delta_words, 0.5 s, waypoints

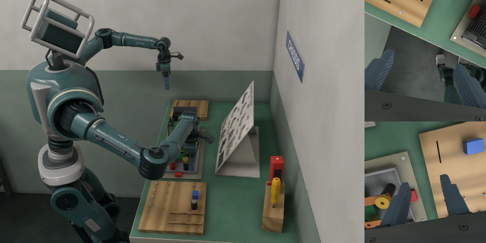R 0 900 1171, 1 100 -1, -10 0 -99, 42. L -116 780 1698, 0 100 0, 11 0 -99, 84. Base. Camera 995, -2 51 86, 100 4 0

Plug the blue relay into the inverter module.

R right 10 down 35 near 94 tipaway 0 L right 0
